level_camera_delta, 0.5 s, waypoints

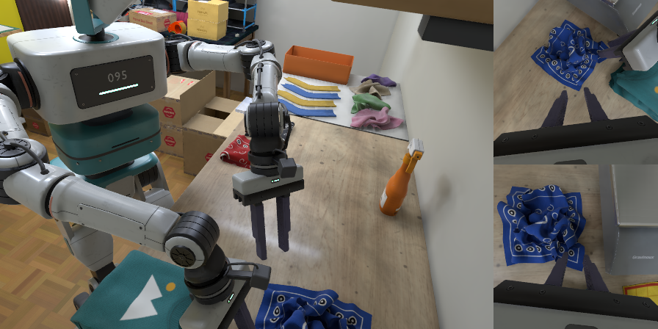R 49 579 247, 36 91 -19, -46 0 -89, 37. L 95 500 419, 16 94 -30, -89 0 -46, 40. Base. Camera 1466, 5 58 81, 100 -9 0

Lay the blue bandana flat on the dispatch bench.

R500507500 B500500500
